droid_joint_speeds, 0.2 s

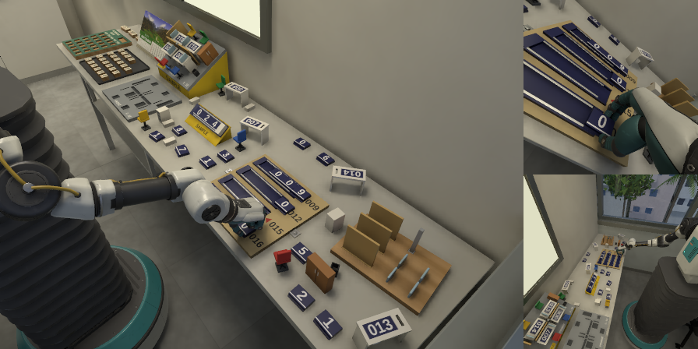R joints -5 42 72 49 -31 -7, 386 -552 28, 5 -1 -100, 99 -15 5, 29, tips 15 25 124, 23 68 125, 7 69 125, -10 43 56, -22 42 51. Torso joints 458. Base. Camera 0 -987 754, 53 52 -68, 69 -72 -1

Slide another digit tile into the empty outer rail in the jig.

[0.00, 0.00, 0.00, 0.00, 0.00, 0.00, 0.71, -0.013, -0.093, 0.025, 0.006, 0.046, 0.010, 0.001, 0.057, 0.022, 0.000, 0.000, 0.000, 0.000, 0.000, 0.000, 0.000, 0.000, 0.000, 0.00]
